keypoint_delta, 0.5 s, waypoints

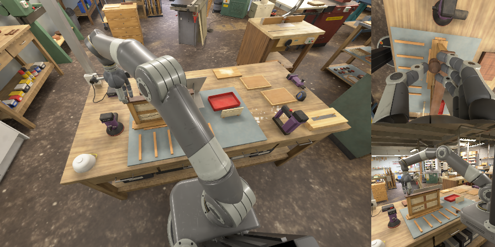R -333 530 576, 0 100 0, -27 0 96, 27, tips 0 -23 175, 30 16 177, 0 27 179, -30 16 177. Base. Head -11 53. Camera 846, 0 80 60, 100 0 0

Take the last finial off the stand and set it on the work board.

R538548415494499513503499486t500503499i500502500m500490497r500502500 B500500500
